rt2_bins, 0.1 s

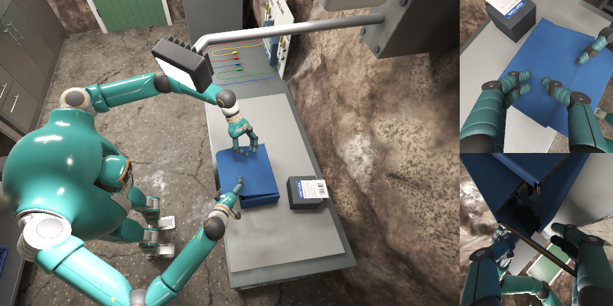R 564 -52 119, 37 83 -41, -71 -4 -71, 48, tips 0 -34 146, 12 31 146, -12 31 146. L 638 53 170, 31 -48 -82, -84 -55 0, 15, tips 0 16 146, 12 -16 147, -12 -15 147. Base. Camera 532 -441 1005, 3 51 -86, 99 -11 -3

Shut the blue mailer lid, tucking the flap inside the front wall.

0 128 128 128 128 128 128 161 128 128 128 128 128 128 128 128 128 128 128 128 128 128 128 225 128 128 128 128 128 128 128 128 128 128 128 128
